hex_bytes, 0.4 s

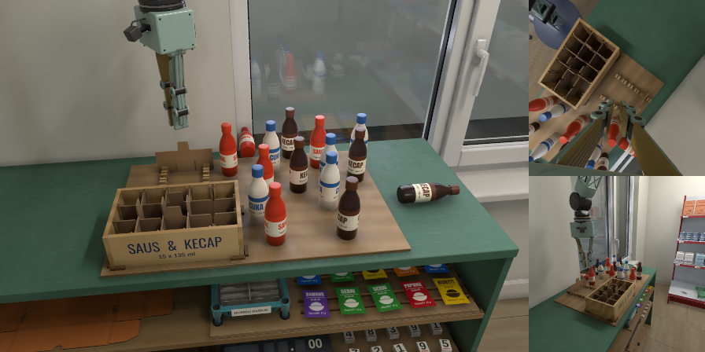R -208 435 916, 0 100 -2, -56 2 83, 16. Base. Camera 647, -1 55 84, 100 2 0

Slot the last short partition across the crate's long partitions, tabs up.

6C4B61A3B7F180BD44E8B800800800
